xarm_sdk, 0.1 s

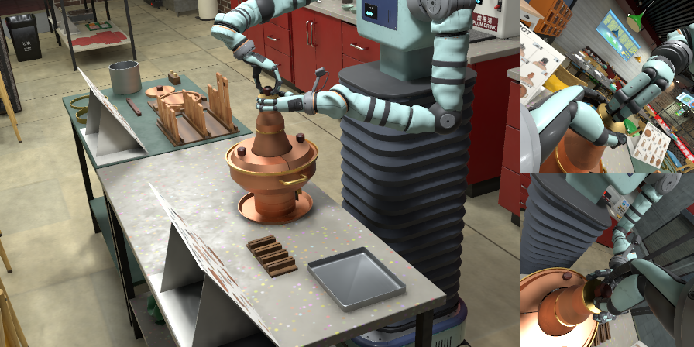R 431 1 1125, -1 1 -100, -75 66 1, 21, tips 13 23 104, 18 57 105, 4 57 104. L 430 2 1103, 25 -97 -4, -96 -25 9, 52, tips 13 -7 105, 18 -71 105, 3 -72 105. Base. Camera 1072 1562 1687, -32 -84 -44, -92 39 -7
right.set_servo_cartesian([431.1, 1.1, 1124.7, 179.4, -0.1, -131.1])
right.set_gripper_position(224)
right.move_thumb(13.2, 23.3, 103.7)
right.move_index(17.7, 57.0, 104.8)
right.move_middle(3.5, 57.3, 104.2)
left.set_servo_cartesian([430.3, 1.7, 1103.5, 112.1, -84.5, -7.4])
left.set_gripper_position(547)
left.move_thumb(12.5, -7.1, 104.6)
left.move_index(18.3, -71.2, 105.1)
left.move_middle(3.3, -71.8, 105.1)
base.move(0.0, 0.0, 0.0)

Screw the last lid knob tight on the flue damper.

right.set_servo_cartesian([430.7, 0.2, 1125.3, 179.9, -0.3, -132.1])
right.set_gripper_position(39)
right.move_thumb(14.1, 40.6, 99.2)
right.move_index(17.6, 45.7, 102.0)
right.move_middle(3.5, 51.2, 103.7)
left.set_servo_cartesian([429.7, 0.8, 1103.6, 112.3, -84.5, -7.6])
left.set_gripper_position(390)
left.move_thumb(14.2, -26.5, 102.7)
left.move_index(17.6, -55.9, 103.4)
left.move_middle(3.4, -64.7, 104.0)
